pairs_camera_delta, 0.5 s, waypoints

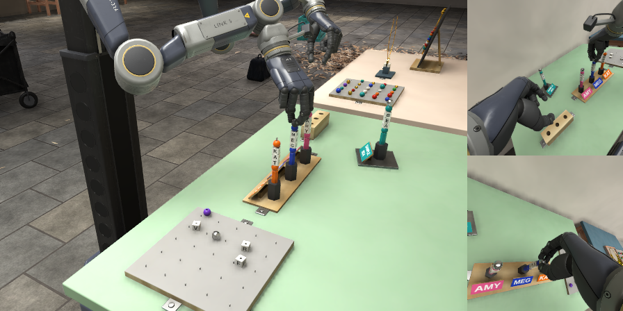R 137 -81 883, 0 88 47, 50 41 -77, 5, tips 15 37 124, 24 56 125, 7 57 125, -10 43 56, -22 42 51. L 241 -277 1132, -21 97 11, -63 -22 74, 18, tips 15 -23 124, 15 -71 126, 6 -43 74, -10 -40 66, -21 -39 59. Base. Camera 487, 0 -88 -47

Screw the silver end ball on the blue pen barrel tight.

R: position x=+1 y=+0 z=-1 rotation rx=+0.0 ry=+13.3 rz=+7.2 grip=-5 thumb thumb_x=+6 thumb_y=+22 thumb_z=-9 index index_x=-2 index_y=-10 index_z=-3 middle middle_x=-2 middle_y=-12 middle_z=-6 ring ring_x=+0 ring_y=+0 ring_z=+0 little little_x=+0 little_y=+0 little_z=+1 | L: position x=+0 y=+0 z=+0 grip=-1 thumb thumb_x=+0 thumb_y=+0 thumb_z=+0 index index_x=+0 index_y=+1 index_z=-1 middle middle_x=+0 middle_y=+0 middle_z=+0 ring ring_x=+0 ring_y=+0 ring_z=+0 little little_x=+0 little_y=+0 little_z=+0 | base forward=+0 left=+0 turn_left=+0.0
